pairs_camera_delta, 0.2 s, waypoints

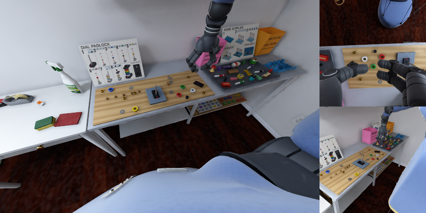R 220 -209 603, -1 60 80, -98 16 -13, 20, tips 0 -22 158, 15 21 160, -15 21 160. Base. Camera 599, 0 -61 -79

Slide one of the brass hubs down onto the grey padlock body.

position x=+13 y=-5 z=-2 rotation rx=+0.9 ry=-0.4 rz=+1.4 grip=-1 thumb thumb_x=+0 thumb_y=+0 thumb_z=-1 index index_x=+0 index_y=+0 index_z=+0 middle middle_x=+0 middle_y=+0 middle_z=+0 | base forward=+0 left=+0 turn_left=+0.0
